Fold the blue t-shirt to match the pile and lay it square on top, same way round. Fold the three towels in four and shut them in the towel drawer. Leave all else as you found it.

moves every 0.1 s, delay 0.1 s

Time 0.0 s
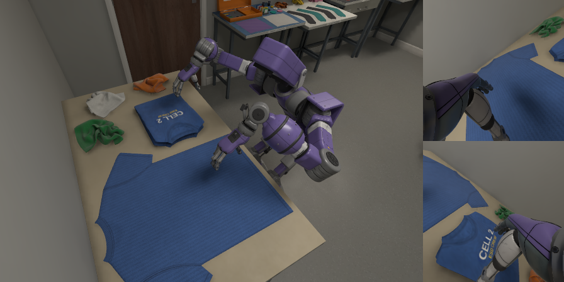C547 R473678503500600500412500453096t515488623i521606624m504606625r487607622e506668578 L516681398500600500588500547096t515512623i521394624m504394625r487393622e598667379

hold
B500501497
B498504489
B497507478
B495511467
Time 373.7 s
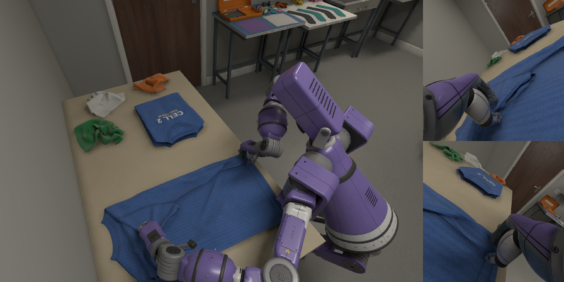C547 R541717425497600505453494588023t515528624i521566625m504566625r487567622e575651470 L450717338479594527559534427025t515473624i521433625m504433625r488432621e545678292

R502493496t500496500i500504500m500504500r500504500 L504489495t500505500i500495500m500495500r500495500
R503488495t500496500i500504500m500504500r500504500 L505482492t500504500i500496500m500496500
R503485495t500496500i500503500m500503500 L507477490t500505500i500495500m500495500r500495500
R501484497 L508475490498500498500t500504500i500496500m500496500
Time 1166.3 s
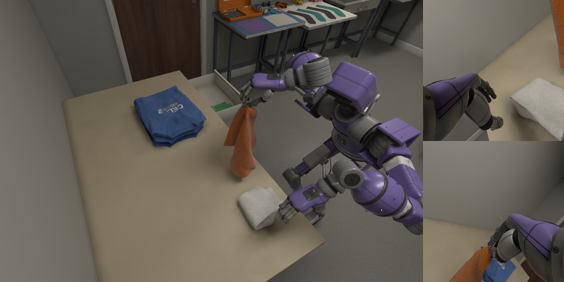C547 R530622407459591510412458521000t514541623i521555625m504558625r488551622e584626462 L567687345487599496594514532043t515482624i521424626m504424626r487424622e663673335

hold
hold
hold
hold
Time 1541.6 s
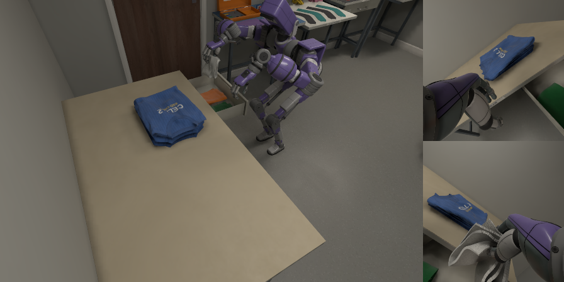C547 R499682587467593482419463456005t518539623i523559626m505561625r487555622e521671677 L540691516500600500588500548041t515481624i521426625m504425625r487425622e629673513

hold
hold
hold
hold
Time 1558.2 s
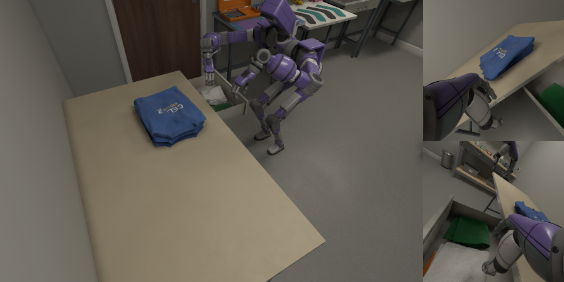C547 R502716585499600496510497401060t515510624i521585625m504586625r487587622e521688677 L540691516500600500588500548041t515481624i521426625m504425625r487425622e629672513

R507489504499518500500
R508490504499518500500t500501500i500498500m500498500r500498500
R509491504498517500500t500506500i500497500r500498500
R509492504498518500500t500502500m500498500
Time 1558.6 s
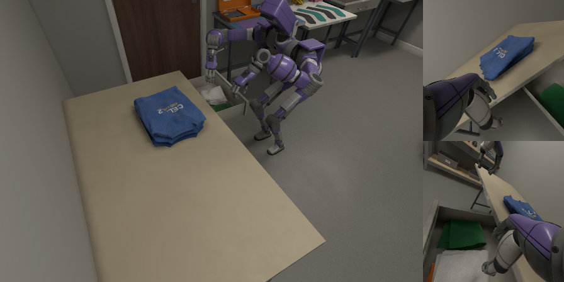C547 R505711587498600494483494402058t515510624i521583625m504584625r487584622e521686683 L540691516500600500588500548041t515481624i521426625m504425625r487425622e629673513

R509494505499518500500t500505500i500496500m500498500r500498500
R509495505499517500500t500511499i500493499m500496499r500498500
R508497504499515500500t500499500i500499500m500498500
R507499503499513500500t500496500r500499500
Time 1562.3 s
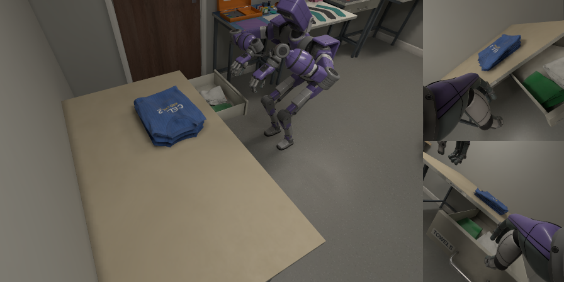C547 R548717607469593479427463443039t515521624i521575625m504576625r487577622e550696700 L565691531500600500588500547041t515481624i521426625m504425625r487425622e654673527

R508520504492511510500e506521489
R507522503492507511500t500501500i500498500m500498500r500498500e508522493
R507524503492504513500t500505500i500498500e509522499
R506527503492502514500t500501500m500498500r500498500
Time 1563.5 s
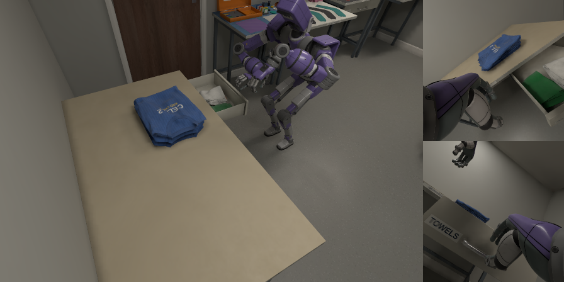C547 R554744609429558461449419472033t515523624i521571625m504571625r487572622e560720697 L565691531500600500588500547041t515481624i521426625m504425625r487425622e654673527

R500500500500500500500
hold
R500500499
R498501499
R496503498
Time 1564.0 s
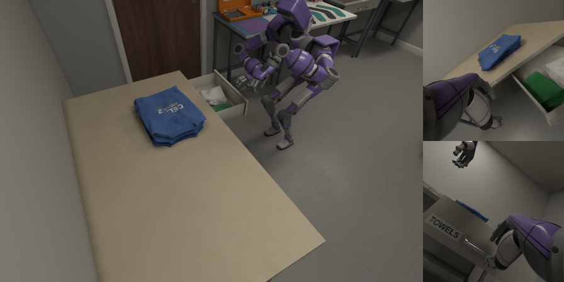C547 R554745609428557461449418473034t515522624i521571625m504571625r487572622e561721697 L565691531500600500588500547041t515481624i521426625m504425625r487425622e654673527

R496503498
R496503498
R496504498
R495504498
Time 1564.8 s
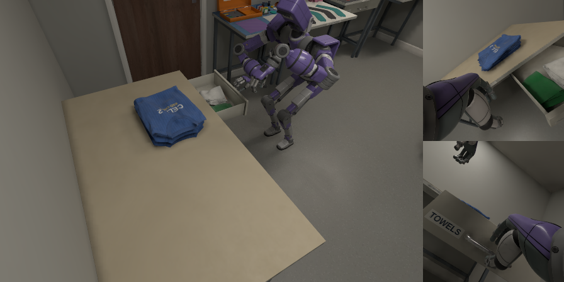C547 R550748608428558461449418473034t515522624i521571625m504571625r487572622e561721696 L565691531500600500588500547041t515481624i521426625m504425625r487425622e654673527

R496503497
R496503497
R495504498
R495504498
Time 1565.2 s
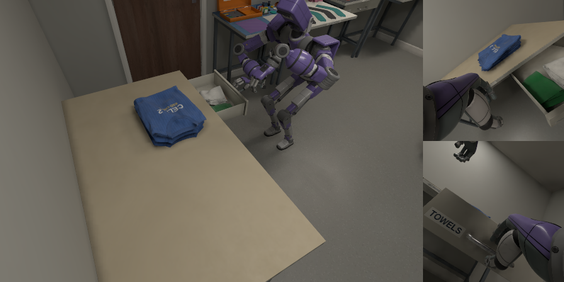C547 R549749607428557461449418473034t515522624i521571625m504571625r487572622e560721695 L565691531500600500588500547041t515481624i521426625m504425625r487425622e654673527

R496504498
R496503498
R497503498
hold
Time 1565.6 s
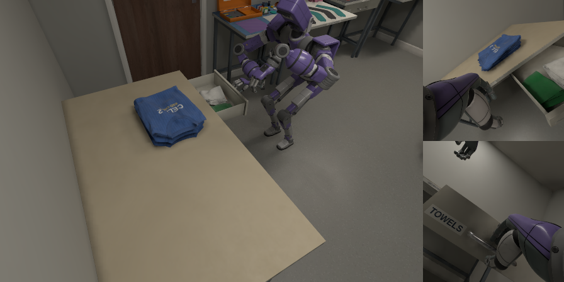C547 R547751606428557461449418473034t515522624i521571625m504571625r487572622e560721695 L565691531500600500588500547041t515481624i521426625m504425625r487425622e654673527

hold
Rt500501500r500499500
Rt500503500i500499500m500499500r500497500
R499500500t501513498i500494499m500497499
Rt500504500i500498500m500499500
Rt501512497i500493499m500496499
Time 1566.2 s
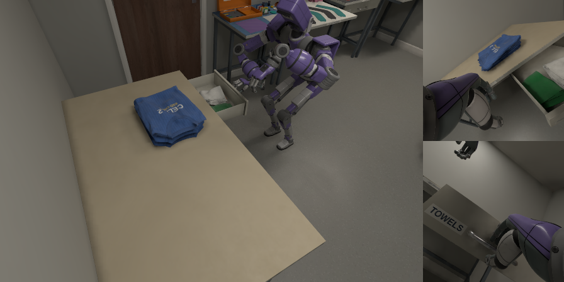C547 R546751605428558461449418473028t515527624i521569625m504570625r487570622e560721695 L565691531500600500588500547041t515481624i521426625m504425625r487425622e654673527

Rt499496501i500502501m500501501r500499500
Rt500497501i500502501m500501501r500498500
Rt500501500i500499500m500499500r500495500
Rt500500501i500497500m500497500r500497500
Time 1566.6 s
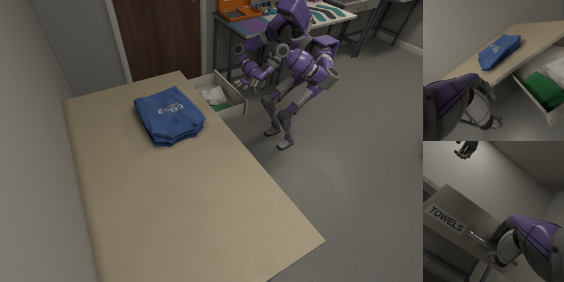C547 R546751605428558461449418473022t515531623i521567625m504569625r488569622e560721695 L565691531500600500588500547041t515481624i521426625m504425625r487425622e654673527

Rt500503499i500497499m500498499r500498500
Rt501512497i500492498m500496499
Rt499500500i500499500m501500500r500498500
Rt500504499i500498500m500499500r500497500
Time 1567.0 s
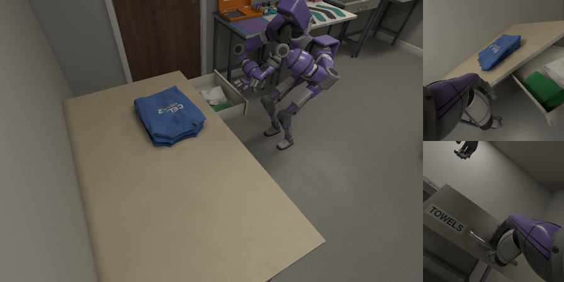C547 R546751605428558461449418473015t516534623i521563624m504566624r488565622e560721695 L565691531500600500588500547041t515481624i521426625m504425625r487425622e654673527

Rt501512496i500494498m500497499r500496500
Rt503523490i499487495m500492497r500499500
Rm500493498r500498500
Rt502520492i499488496r500497500
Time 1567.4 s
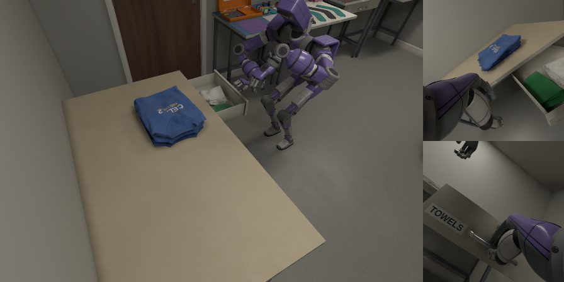C547 R546751606428558461449418473009t516538622i521560624m504564624r488562622e560721695 L565691531500600500588500547041t515481624i521426625m504425625r487425622e654673527

Ri500487496
Rt502521491m500496499r500495498
Rt503522491i500486495m500495499r501494498
Rr501495498
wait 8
R499500499
R497500498
R495500497
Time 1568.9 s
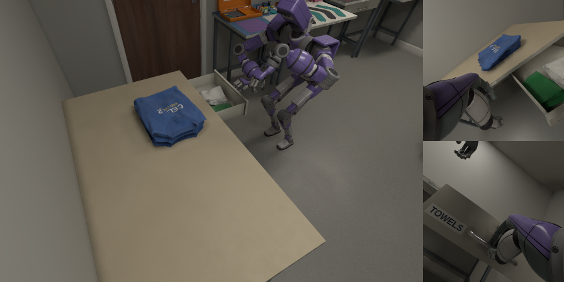C547 R546751605428558461449418473007t516538623i521559624m504560624r488560622e560721695 L565691531500600500588500547041t515481624i521426625m504425625r487425622e654673527

R492500496
R490500495
R489500494i499487495r500497499e497495495
R487500493
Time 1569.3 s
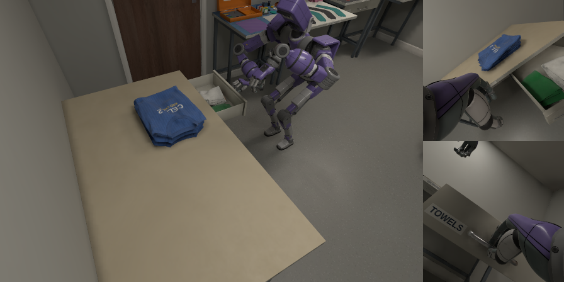C547 R544751604428558461449418472007t516538623i521559624m504560624r488560622e560720695 L565691531500600500588500547041t515481624i521426625m504425625r487425622e654673527

R486500492
R485500491
R484500491
R484500492
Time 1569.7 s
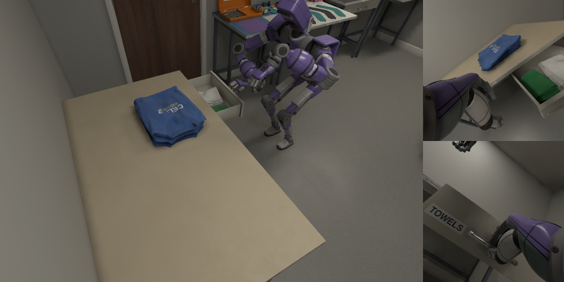C547 R539751601428558461449418473007t516538623i521559624m504560624r488560622e559719693 L565691531500600500588500547041t515481624i521426625m504425625r487425622e654673527

R485500492
R485500492e497496493
R485500492e496495493
R485500492e497496493
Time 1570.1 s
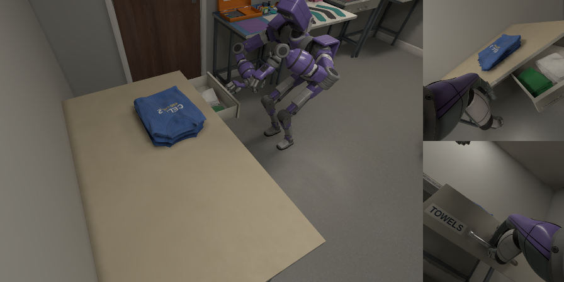C547 R532751598428558461449418473007t516538623i521559624m504560624r488560622e558718691 L565691531500600500588500547041t515481624i521426625m504425625r487425622e654673527

R485500492
R485500492
R485500492
R485500492
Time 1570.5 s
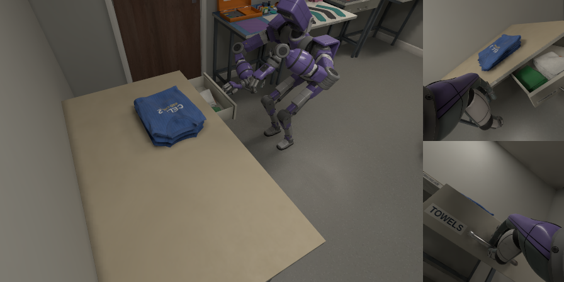C547 R527751595428558461449418473007t516538623i521559624m504560624r488560622e557716689 L565691531500600500588500547041t515481624i521426625m504425625r487425622e654673527

R485500492
R485500492
R485500492e498496491
R485500492e498496491
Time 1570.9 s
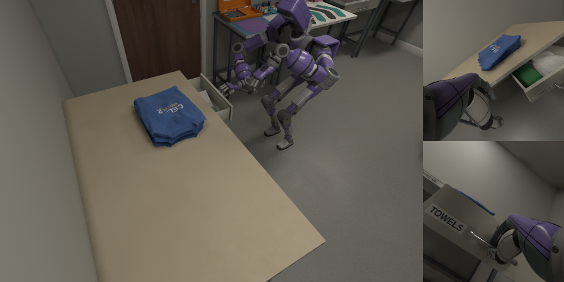C547 R521751592428558461449418472007t516538623i521559624m504560624r488560622e557716687 L565691531500600500588500547041t515481624i521426625m504425625r487425622e654673527

R485500492e499497491
R485500492t502523490m501495498e500498492
R485500492e500498491
R486500492e499498491
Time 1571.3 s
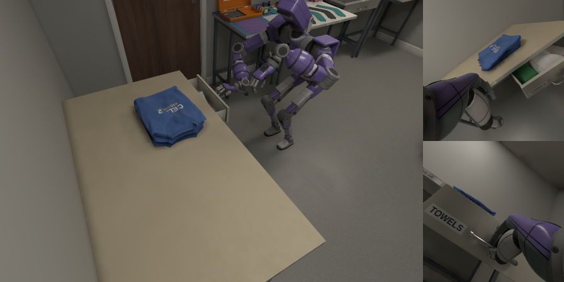C547 R515751588428557461449418473007t516538623i521559624m504560624r488560622e556714683 L565691531500600500588500547041t515481624i521426625m504425625r487425622e654673527

R486500492
R485500492
R485500492
R485500492
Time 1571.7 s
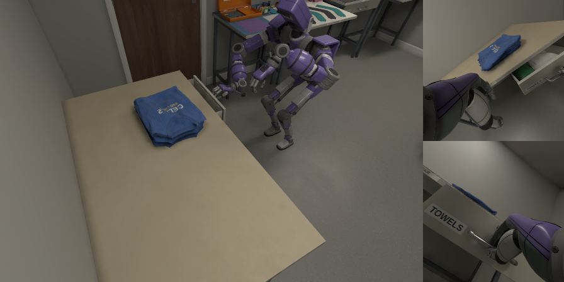C547 R509751585428558461449418473007t515538623i521559624m505560624r488560622e556714680 L565691531500600500588500547041t515481624i521426625m504425625r487425622e654673527

R485500492
R485500492
R485500492499501500500
R485500492e501497487
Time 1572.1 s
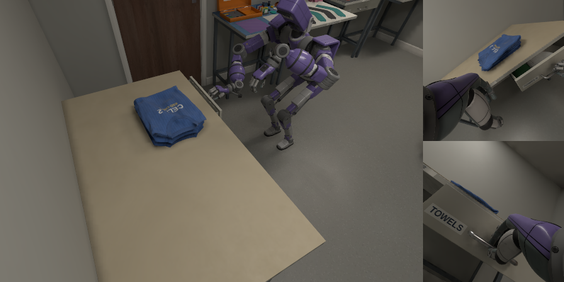C547 R503751582428558461449418472007t515538623i521559624m505560624r488560622e556713676 L565691531500600500588500547041t515481624i521426625m504425625r487425622e654673527

R485500492
R485500492
R485500492
R485500492
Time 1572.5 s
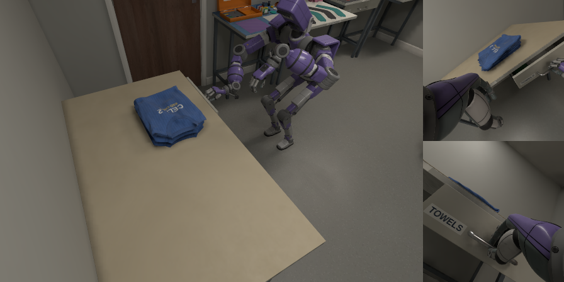C547 R497751579428557461449418473007t515538623i521559624m505560624r488560622e557713671 L565691531500600500588500547041t515481624i521426625m504425625r487425622e654673527

R485500492
R487500493
R489500494
R490500495
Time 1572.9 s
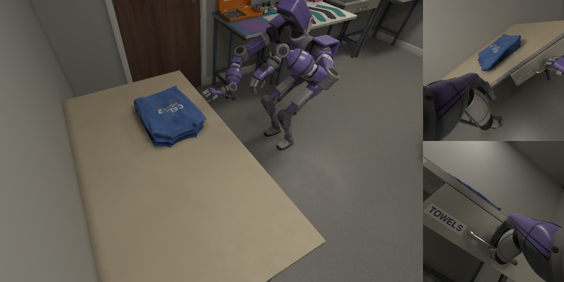C547 R491751576428557461449418473007t515538623i521559624m505560624r488560622e558712666 L565691531500600500588500547041t515481624i521426625m504425625r487425622e654673527

R492500496
R494500497
R495500497
hold
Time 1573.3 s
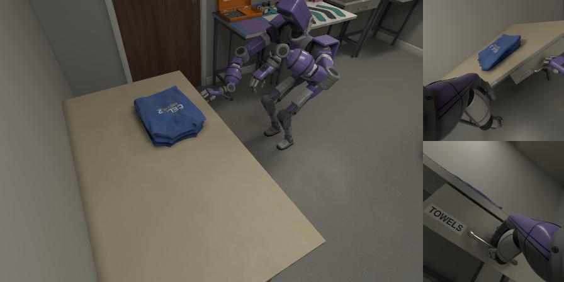C547 R488751574428557461449418473007t515538623i521559624m505560624r488560622e560712663 L565691531500600500588500547041t515481624i521426625m504425625r487425622e654673527

hold
hold
hold
R498500499
R496500498
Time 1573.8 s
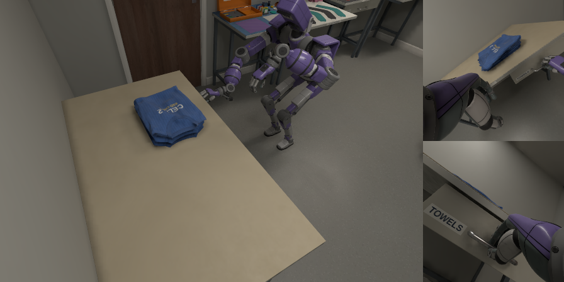C547 R487751574428557461449418473007t515538623i521559624m505560624r488560622e560712662 L565691531500600500588500547041t515481624i521426625m504425625r487425622e654673527

R495500498
R495500497
R495500497
R495500498
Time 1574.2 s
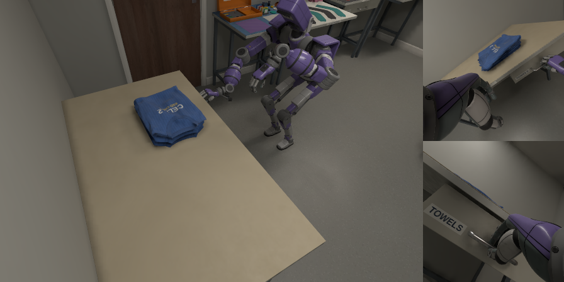C547 R486751573428557461449418473007t515538623i521559624m505560624r488560622e561712660 L565691531500600500588500547041t515481624i521426625m504425625r487425622e654673527

R496500498
R495500498
R495500497
R495500498
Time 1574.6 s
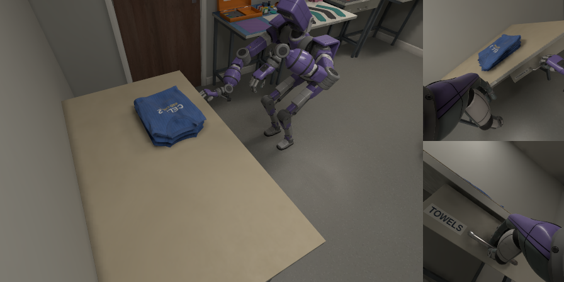C547 R484751572428557461449418473007t515538623i521559624m505560624r488560622e562712658 L565691531500600500588500547041t515481624i521426625m504425625r487425622e654673527

R496500498
R497500498t503523490i499488496m500494497
R497500499
R497500499
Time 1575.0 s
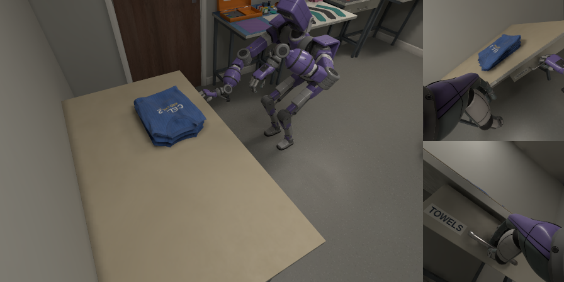C547 R483751571428557461449418473007t515538623i521559625m505560624r488560622e563712656 L565691531500600500588500547041t515481624i521426625m504425625r487425622e654673527

R497500499
R498500499
R498500499
R497500499
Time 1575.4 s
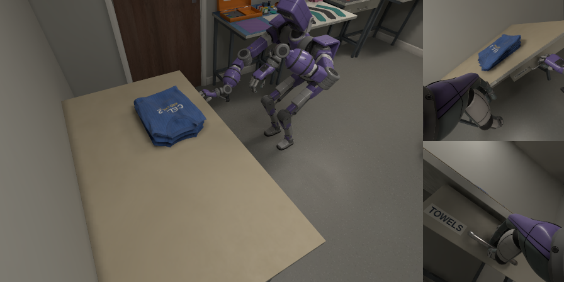C547 R482751571428557461449418473007t516538623i521559625m504560624r488560622e563712654 L565691531500600500588500547041t515481624i521426625m504425625r487425622e654673527

R497500499
R497500499
R497500498
R500501500
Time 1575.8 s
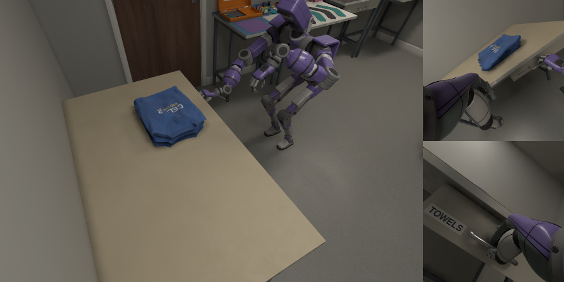C547 R481751570428557461449418473006t515537623i521558625m504559623r488560622e564712653 L565691531500600500588500547041t515481624i521426625m504425625r487425622e654673527

R500500500
hold
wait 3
R500500500
hold
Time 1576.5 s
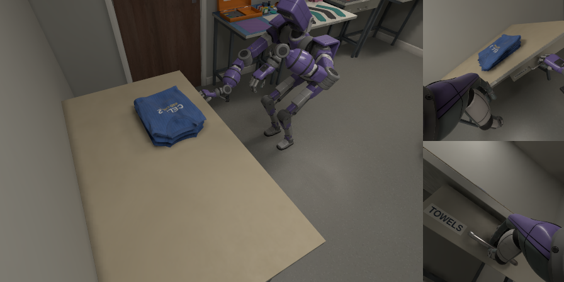C547 R481751570428557461449418473006t515537623i521558625m504560623r488560622e564712653 L565691531500600500588500547041t515481624i521426625m504425625r487425622e654673527

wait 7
Rt502516494i499492497m500497499r500499500
Rt500504499i500498500m500499500
Rt500499500i500501500m500501500r500501500
Rt500499500i500501500m500501500r500501500
Rt500499500i500502500m500502500r500502500
Rt500498500i500503500m500503500r500503500
Rt500492500i500507500m500508500r500509500
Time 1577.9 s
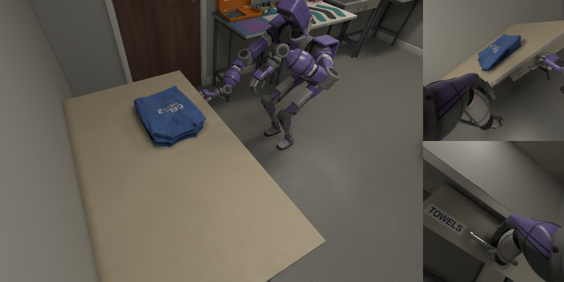C547 R481751570428557461449418474012t515535624i521561625m504562624r487562622e564712653 L565691531500600500588500547041t515481624i521426625m504425625r487425622e654673527

Rt500488500i500509500m500509501r500510500
hold
Rt500495501i500504500
Rt500498501
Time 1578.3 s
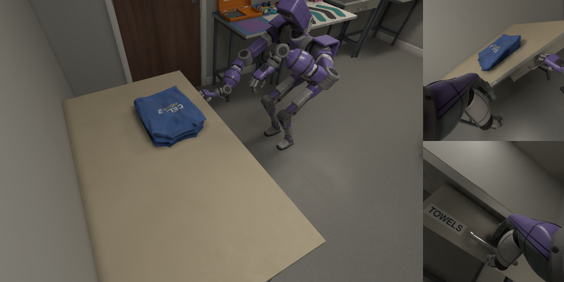C547 R481751570428557461449418474032t515523624i521570625m504571625r487572622e564712653 L565691531500600500588500547041t515481624i521426625m504425625r487425622e654673527

Ri500501500
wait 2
R503497502
R507494504
R511489507500499501500
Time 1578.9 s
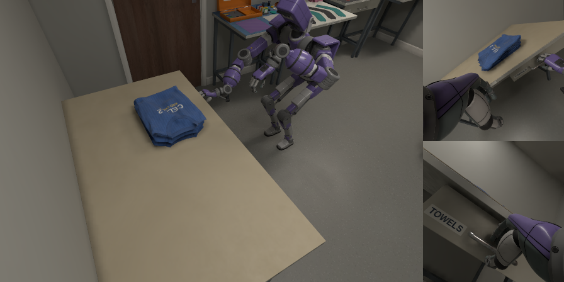C547 R482751570428557461449418474034t515522625i521571625m504571625r487572622e563712654 L565691531500600500588500547041t515481624i521426625m504425625r487425622e654673527

R515487509t500498500i500502501m500502501r500501499
R520485512501499499500
R523484513502500497500t500498500i500502500m500503500r500502500
R522486512502500497500t500496500i500503500m500504500r500504500e488490527
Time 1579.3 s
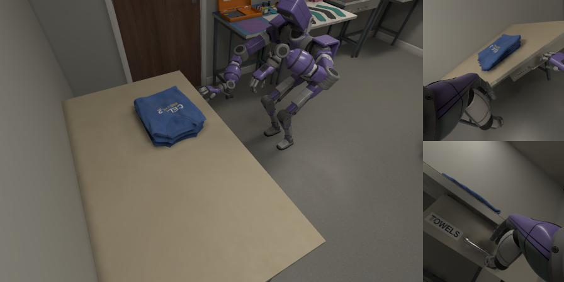C547 R489745575428558461449419472037t515521625i521573626m504573626r487573621e558711666 L565691531500600500588500547041t515481624i521426625m504425625r487425622e654673527

R520488510502499496500t500499500i500501500m500501500r500502500
R518491510503499495500t500495500i500505500m500505500r500505500
R517491510503500495500t500498500i500502500m500501500r500502500
R517492510503500495500t500493500i500507500m500507500r500506500
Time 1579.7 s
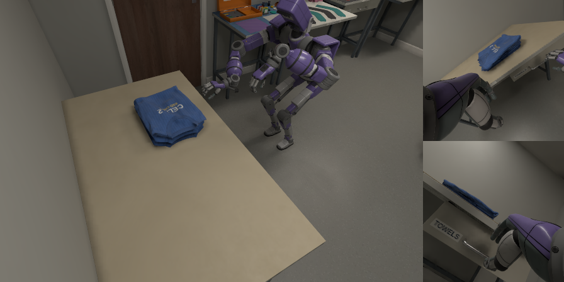C547 R498740579432563463444423469045t515517625i521577626m504577625r487578622e553707676 L565691531500600500588500547041t515481624i521426625m504425625r487425622e654673527

R517491510503500495500t500498500i500501500m500501500r500501500
R517491511503500495500t500494500i500506500m500506500r500506500
R517490511503500495500t500498500i500502500m500501500r500502500e496490512
R518488510503500494500t500493500i500507500m500507500r500507500e495487511
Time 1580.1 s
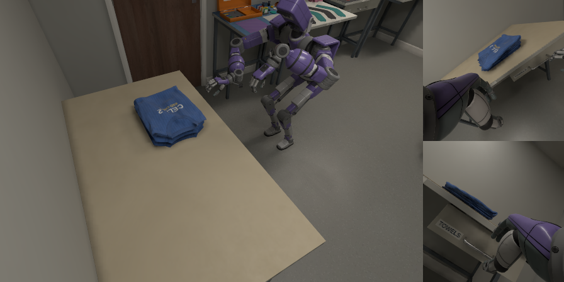C547 R505737584437569465439428466055t515512625i521582626m504582625r487582622e552705682 L565691531500600500588500547041t515481624i521426625m504425625r487425622e654673527

R518487510504500492500t501498500i500502500m500502500r500502500
R518486512505500491500t501493500i500506500m500507500r500507500
R518484512505500491500t500497500i500503500m500503500r500503500
R519483512505500492500t500492500i500508500m500508500r500508500
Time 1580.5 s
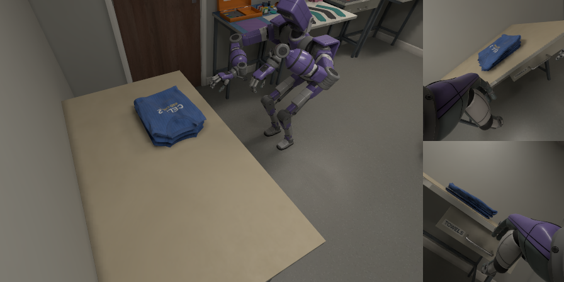C547 R513732589445578470432437463066t515506625i521588626m504588626r487589622e550700687 L565691531500600500588500547041t515481624i521426625m504425625r487425622e654673527

R519482512505500492500t500496500i500503500m500503500r500503500e496483508
R519481513505500491500t500492500i500507500m500508500r500507500e496481508
R519481513505500491500t500496500i500504500m500504500r500504500e496482507
R517483512504500492500t500494500i500507500m500507500r500507500e497485507
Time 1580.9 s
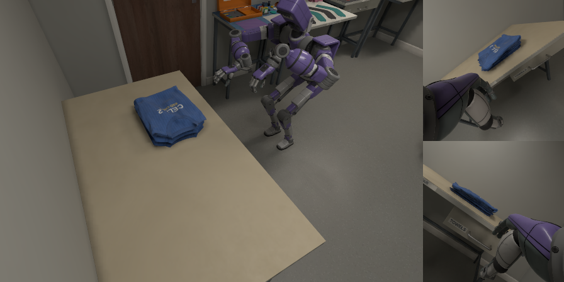C547 R520725593453584474426446459078t515500625i521593626m504593626r487594622e548693691 L565691531500600500588500547041t515481624i521426625m504425625r487425622e654673527

R514485509504500494500
R510488507503500495500t500496499i500503499m500504499r500504500
R508492505502500496500m500502500
R504496503t500499500m500501500
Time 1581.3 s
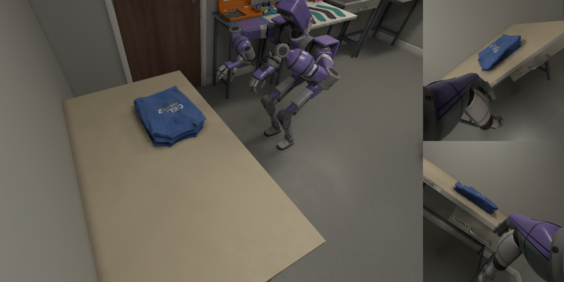C547 R527719598462590479421456457091t515493624i521599626m504600625r487601622e547688693 L565691531500600500588500547041t515481624i521426625m504425625r487425622e654673527

hold
hold
hold
hold
